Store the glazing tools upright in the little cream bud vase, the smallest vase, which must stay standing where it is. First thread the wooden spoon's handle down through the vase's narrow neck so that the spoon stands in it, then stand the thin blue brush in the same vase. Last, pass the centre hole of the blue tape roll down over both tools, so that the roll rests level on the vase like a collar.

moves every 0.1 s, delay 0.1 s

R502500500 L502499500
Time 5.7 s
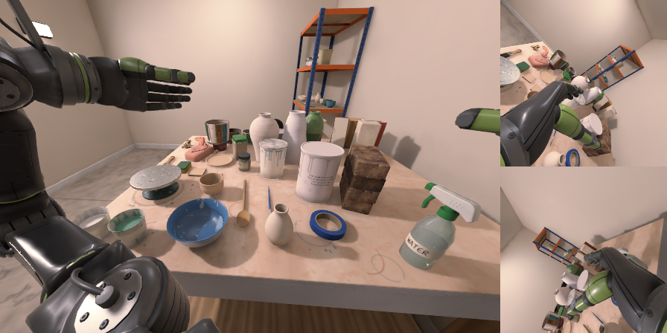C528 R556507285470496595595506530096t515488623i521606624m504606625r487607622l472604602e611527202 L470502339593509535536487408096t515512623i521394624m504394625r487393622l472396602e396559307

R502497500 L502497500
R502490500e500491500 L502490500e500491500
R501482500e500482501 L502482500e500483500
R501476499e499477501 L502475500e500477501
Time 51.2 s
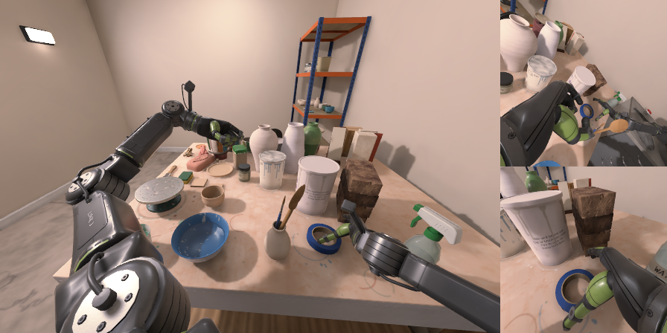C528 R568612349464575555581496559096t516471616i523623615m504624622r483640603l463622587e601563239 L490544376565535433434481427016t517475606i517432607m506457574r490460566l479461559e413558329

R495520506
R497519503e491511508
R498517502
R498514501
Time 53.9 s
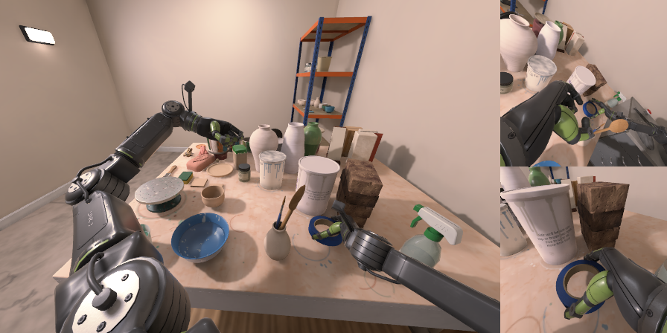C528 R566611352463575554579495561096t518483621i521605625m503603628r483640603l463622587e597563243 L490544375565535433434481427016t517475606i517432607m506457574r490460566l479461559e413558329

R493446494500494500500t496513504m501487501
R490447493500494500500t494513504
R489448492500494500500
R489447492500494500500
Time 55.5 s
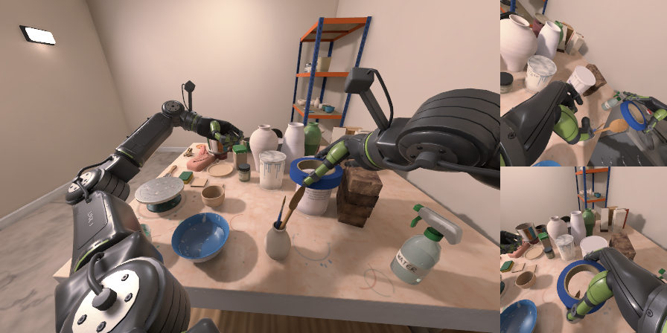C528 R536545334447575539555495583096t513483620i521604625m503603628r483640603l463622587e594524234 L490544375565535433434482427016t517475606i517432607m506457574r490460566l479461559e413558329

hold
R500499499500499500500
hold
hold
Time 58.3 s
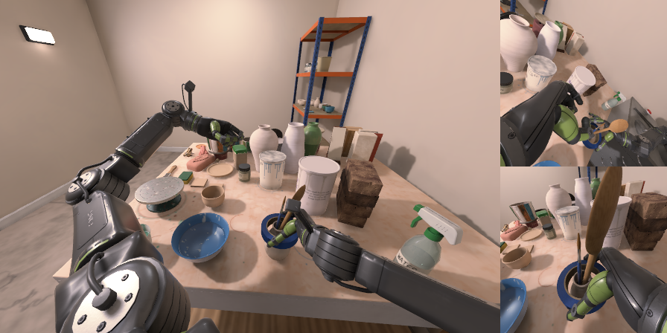C528 R522598339445573541555495584096t512483620i521604625m503603628r483640603l463622587e593562247 L490544375565535433434482427016t517475606i517432607m506457574r490460566l479461559e413558329

hold
hold
hold
hold
R499500499
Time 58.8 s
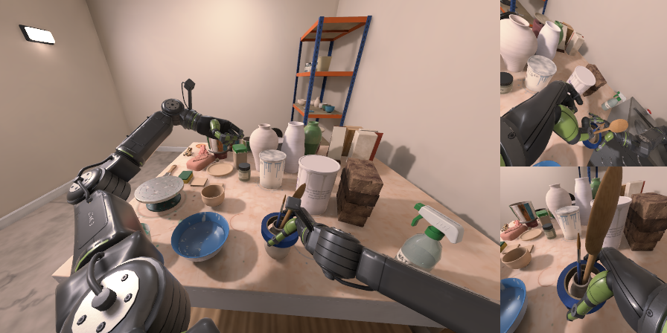C528 R522596339445573541555495584096t512483620i521604625m503603628r483640603l463622587e593560247 L490543375565535433434482427016t517475606i517432607m506457574r490460566l479461559e413558329

R499502500
R499503502
R499503502e497509502
R499503501e498512501
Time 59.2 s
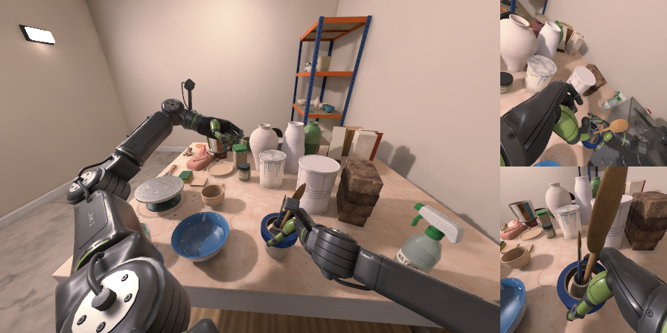C528 R522598340445573541555495584096t512483620i521604625m503603628r483640603l463622587e592561248 L490543375565535433434482427016t517475606i517432607m506457574r490460566l479461559e413558329

R500504500e497514501
R500504499e498513500
R500503499e498506501
R501505499
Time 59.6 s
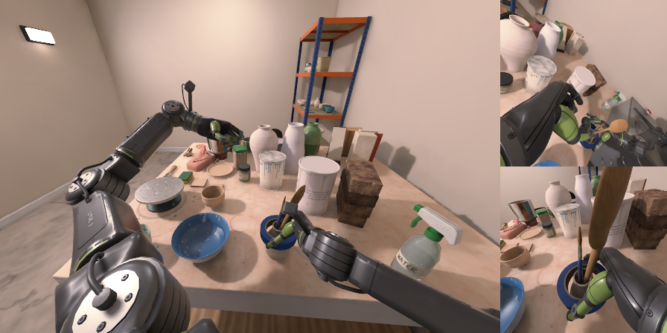C528 R521601341445573541555495584096t512483620i521604625m503603628r483640603l463622587e592567248 L490544375565535433434482427016t517475606i517432607m506457574r490460566l479461559e413558329

R500504499
R500503499
R500504498
R500504498
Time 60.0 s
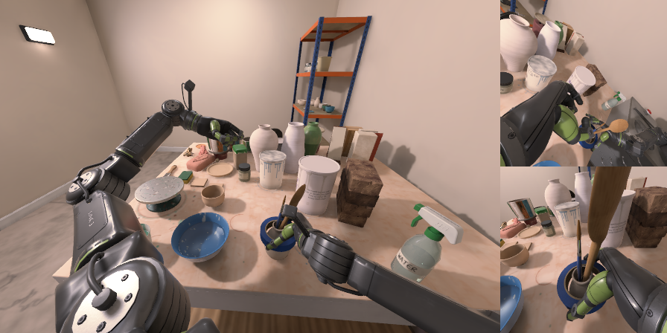C528 R521603341445573541555495584096t512483620i521604625m503603628r483640603l463622587e591568248 L490544375565535433434482427016t517475606i517432607m506457574r490460566l479461559e413558329

R500504499
R501504499
R500504499
R500504499
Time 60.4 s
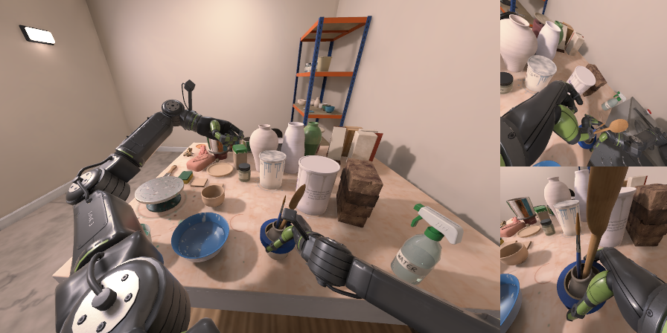C528 R522605341445573541555495584096t513482620i521604625m503603628r483640603l463622587e591570248 L490544375565535433434482427016t517475606i517432607m506457574r490460566l479461559e413558329

R500499499
hold
R500498499
hold
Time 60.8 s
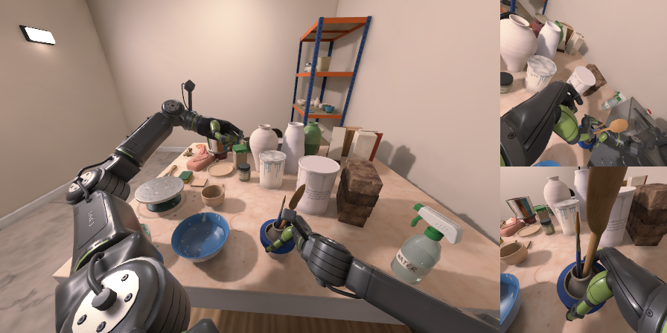C528 R521605341445573541555495584096t513482620i522604625m503603628r483640603l463622587e591570248 L490544375565535433434482427016t517475606i517432607m506457574r490460566l479461559e413558329

hold
hold
Rt505498500i500504499m500503500
Rt508490496i501507497m500515496
Rt509490496i502506497
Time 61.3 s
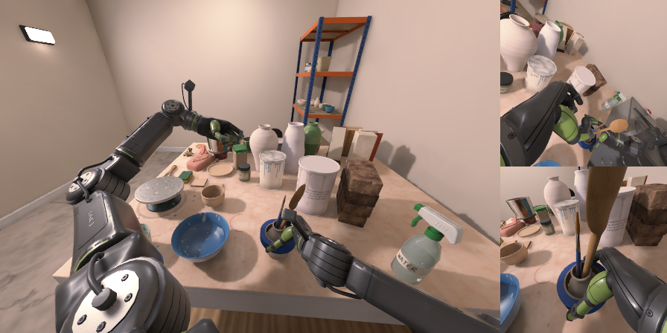C528 R522605341445573541555495584096t513482620i522605624m503604628r483640603l463622587e591570248 L490544375565535433434482427016t517475606i517432607m506457574r490460566l479461559e413558329

R500499499t508492497i502507497m500515496
Rt498497499i501511495m500511497
Rt493499499i500513493m501508497
Rt491495497m501504498
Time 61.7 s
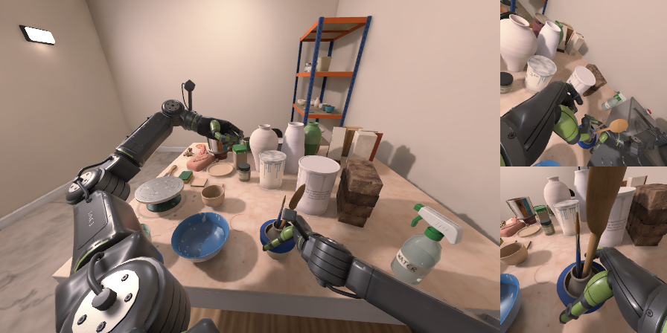C528 R522605341445573541555495584096t523478619i524615620m503622623r483640603l463622587e591570248 L490544375565535433434482427016t517475606i517432607m506457574r490460566l479461559e413558329

Rm501501499
Ri500504497
hold
hold
R507496494
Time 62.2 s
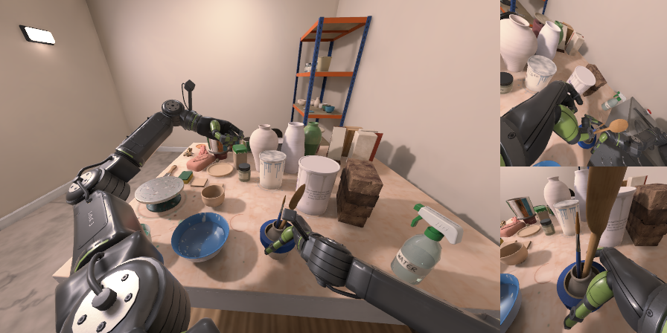C528 R522605341445573541555495584096t515473616i523621617m504625622r483640603l463622587e591570248 L490544375565535433434482427016t517475606i517432607m506457574r490460566l479461559e413558329

R514492489
R523487482
R529482477
R533478475
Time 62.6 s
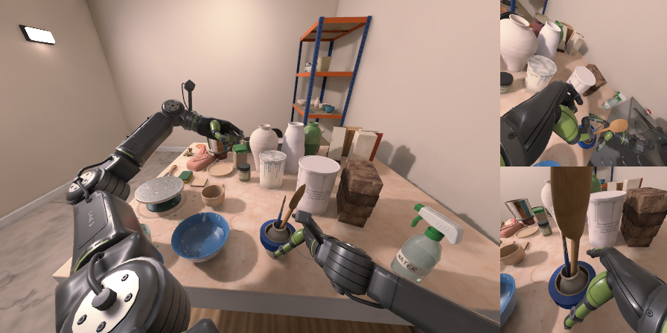C528 R529602335445573541555495583096t515473616i523621617m504625621r483640603l463622587e596568243 L490544375565535433434482427016t517475606i517432607m506457574r490460566l479461559e413558329

R533476476
R531475477
R528475479
R522479483
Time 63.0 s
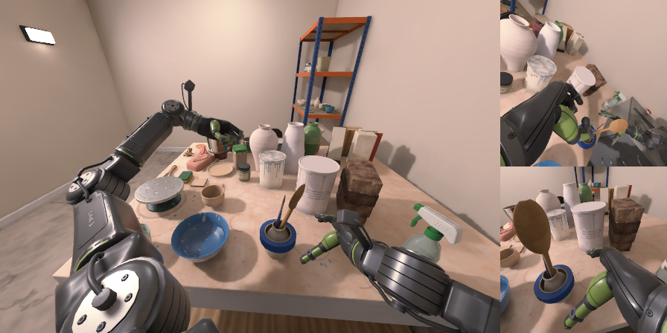C528 R542591326445573541555494583096t515473616i523621617m504625621r483640603l463622587e607561230 L490544376565535433434482427016t517475606i517432607m506457574r490460566l479461559e413558329

R515485488
R507492493
hold
hold
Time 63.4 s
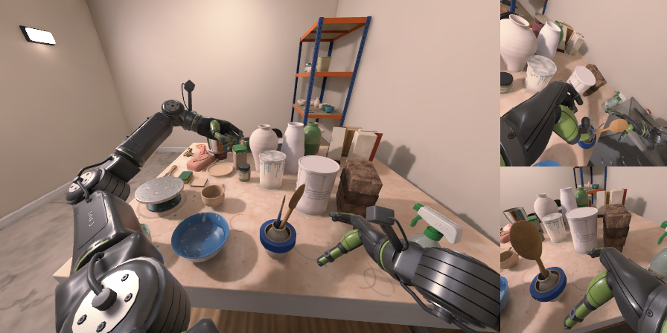C528 R548586321445573541555495584096t515473616i523621617m504625621r483640603l463622587e611556223 L490544376565535433434482427016t517475606i517432607m506457574r490460566l479461559e413558329

hold
hold
hold
hold
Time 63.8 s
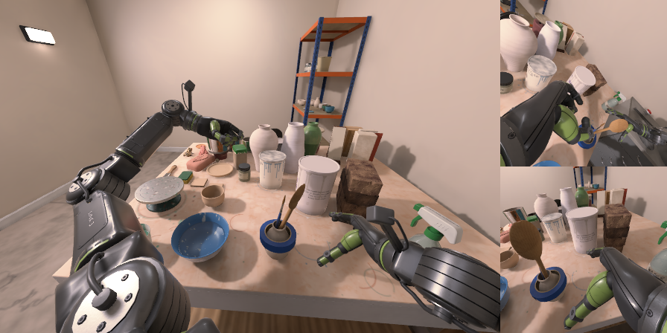C528 R548587321445573541555495584096t515473616i523621617m504625621r483640603l463622587e611556222 L490544376565535433434482427016t517475606i517432607m506457574r490460566l479461559e413558329

hold
hold
hold
hold
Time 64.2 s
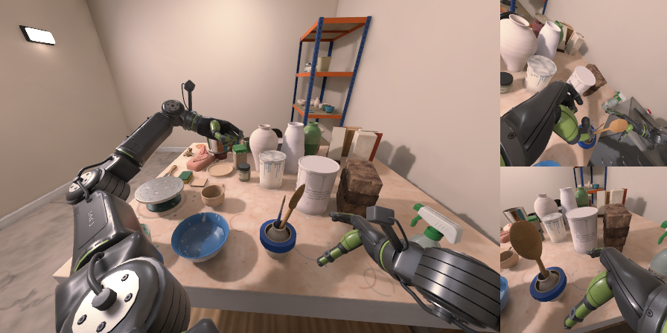C528 R548587321445573541555495584096t515473616i523621617m504625621r483640603l463622587e611556223 L490544376565535433434482427016t517475606i517432607m506457574r490460566l479461559e413558329

done
